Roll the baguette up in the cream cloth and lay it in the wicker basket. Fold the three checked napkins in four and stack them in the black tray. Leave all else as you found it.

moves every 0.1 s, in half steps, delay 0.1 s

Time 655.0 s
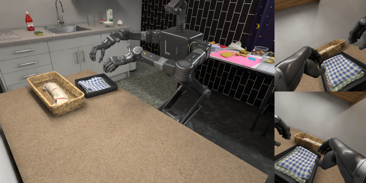C530 R432610550487582445432452444026t515526624i521567625m504567625r488568622l472570609e472589667 L457613515444582506575548546026t515474624i521432625m504433625r488432622l473430609e567594477

R508480506t500490500i500510500m500510500r500510500l500510500 L518476496498500499500t500510500i500490500m500490500r500490500l500490500
R512470511t500485500i500514500m500515500r500514500l501511500 L530460495t500515500i500486500m500485500r500485500l500487500
R518464514504500502500t500483500i500516500m500516500r500516500l500516499 L537452494496500498500t500517500i500484500m500483500r500484500l501486500
R520458517504502502500t500483500i500517500m500517500r500515500l500516497 L545448492496498498500t500518500i500483500m500483500r500484500l501487499
R522454518504502502500t500483500i500517500m500517500r500516499l499516495 L548446489497498496500t500518500i499486501m500483500r500485499l500488497e525460481
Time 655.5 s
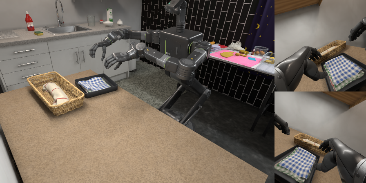C530 R434605552485583446432452444061t515509624i521585625m504585626r488585622l473587609e472588668 L462606514444583504575548545062t515492625i521415625m504414625r488414622l473413609e569591474

R522456518504502502500t500483499i500516499m500517500r500517499l500513494 L551448488497498496500t500517499i500483499m500483500r500484500l500489495
R525456517505502503500t500487499i500511499m500513500r500511500l500509496 L552450486496498495500t500511498m500488500r500490500
R524456519505504503500r500507500e505480512 L555454485496498495500r500493500l499493497
R527456518505504503500r500504500l500502499e505480512 L555454485496498495500r500496500l499494497
R528458521505502503500i500501500e506482510 L556456484496498495500l499494497
